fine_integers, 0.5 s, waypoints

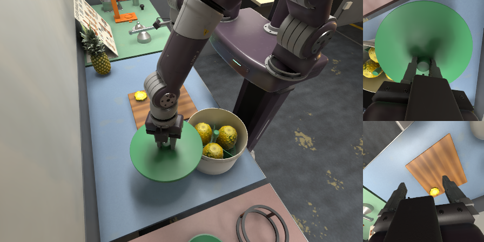R 278 -142 1028, 0 0 -100, 45 89 0, 92. L 476 209 995, 2 0 -100, 83 -55 1, 32. Base. Camera 552 494 1496, -25 -55 -80, -91 41 0
27783,-14158,102828,-7319,-30522,30,9185,47605,20878,99464,27624,14835,311,3245,0,0,0

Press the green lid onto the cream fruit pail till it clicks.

27815,-14165,102825,-7324,-30534,20,9185,35332,19827,99339,24951,19008,106,0,-2,-1,-2
